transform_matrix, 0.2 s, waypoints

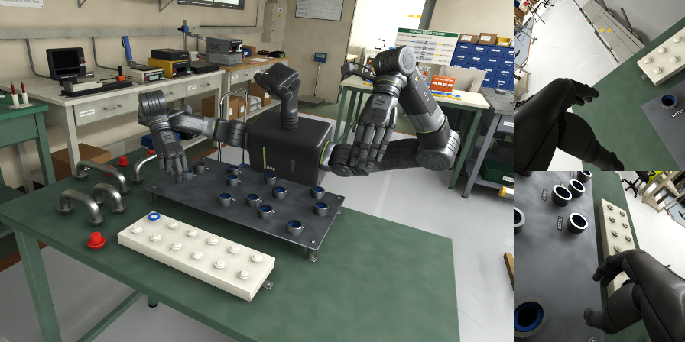R 525 -188 951, -1 0 -100, 44 90 0, 42, tips 15 19 124, 24 76 125, 6 76 125, -10 41 64, -22 40 58. L 473 314 1135, 0 0 -100, -100 0 0, 96, tips 15 12 123, 21 -106 124, 4 -106 125, -13 -107 122, -28 -104 102. Base. Camera 1240 398 1411, -83 -37 -43, -44 89 8
right matrix: -0.899 0.438 -0.006 0.525 0.438 0.899 0.004 -0.188 0.007 0.001 -1.000 0.951; gripper: 0.042; thumb: 0.015 0.019 0.124; index: 0.024 0.076 0.125; middle: 0.006 0.076 0.125; ring: -0.010 0.041 0.064; little: -0.022 0.040 0.058
left matrix: 0.000 -1.000 -0.001 0.473 -1.000 0.000 -0.002 0.314 0.002 0.001 -1.000 1.135; gripper: 0.096; thumb: 0.015 0.012 0.123; index: 0.021 -0.106 0.124; middle: 0.004 -0.106 0.125; ring: -0.013 -0.107 0.122; little: -0.028 -0.104 0.102
base: 0.000 0.000 0.000

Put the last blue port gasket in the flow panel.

right matrix: -0.829 0.559 0.002 0.578 0.559 0.829 0.007 -0.174 0.002 0.007 -1.000 0.943; gripper: 0.043; thumb: 0.015 0.018 0.124; little: -0.021 0.040 0.058
left matrix: 0.000 -1.000 -0.002 0.473 -1.000 0.000 -0.002 0.314 0.002 0.002 -1.000 1.135
